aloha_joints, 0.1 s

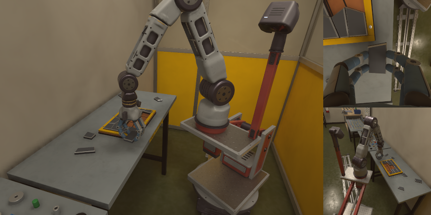R joints 22 22 128 2 31 -143, 683 -152 63, -1 2 -100, -49 87 2, 37, tips 19 -26 146, 18 27 146, -18 28 146, -18 -28 146. Torso joints 361. Base. Camera 1051 476 546, -59 -68 -43, -76 65 2
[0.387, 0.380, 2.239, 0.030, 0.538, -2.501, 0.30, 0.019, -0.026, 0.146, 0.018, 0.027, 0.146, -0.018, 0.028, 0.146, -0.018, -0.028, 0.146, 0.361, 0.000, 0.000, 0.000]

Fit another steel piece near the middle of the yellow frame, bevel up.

[0.467, 0.377, 2.237, 0.066, 0.555, -2.270, 0.18, 0.019, -0.011, 0.142, 0.018, 0.006, 0.140, -0.018, 0.007, 0.140, -0.018, -0.007, 0.140, 0.361, 0.000, 0.000, 0.000]
